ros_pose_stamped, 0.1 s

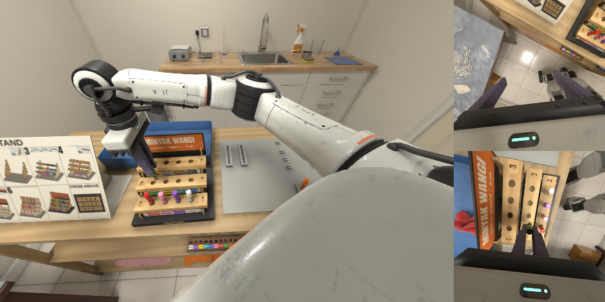R 511 -37 195, -1 -1 -100, -84 54 1, 15. L 380 330 324, 0 0 -100, 0 -100 0, 128. Base. Head -37 45. Camera 135 -49 562, 56 -43 -71, -60 -80 0
right_pose: {position: {x: 0.5109, y: -0.0371, z: 0.1946}, orientation: {x: 0.479, y: -0.878, z: 0.001, w: 0.008}}
right_gripper: {position: 0.0146}
left_pose: {position: {x: 0.3803, y: 0.3304, z: 0.3239}, orientation: {x: -1.000, y: -0.001, z: 0.000, w: 0.000}}
left_gripper: {position: 0.1280}
base: {forward: 0.0000, left: 0.0000, turn_left: 0.000}
head: {pan: -0.647, tilt: 0.786}

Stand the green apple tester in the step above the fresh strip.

right_pose: {position: {x: 0.5252, y: -0.0230, z: 0.1866}, orientation: {x: 0.480, y: -0.877, z: 0.001, w: 0.001}}
right_gripper: {position: 0.0000}
left_pose: {position: {x: 0.3801, y: 0.3301, z: 0.3241}, orientation: {x: -1.000, y: -0.001, z: 0.000, w: 0.000}}
base: {forward: -0.0002, left: -0.0001, turn_left: 0.000}
